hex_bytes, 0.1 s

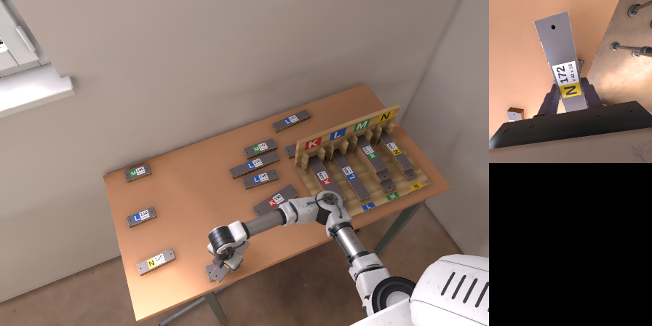R -117 1247 388, -1 100 1, 79 1 -61, 41. Base. Camera 1322, -4 84 54, 100 5 0

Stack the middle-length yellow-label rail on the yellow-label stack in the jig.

8F08C37EE8037FE755B76800800800
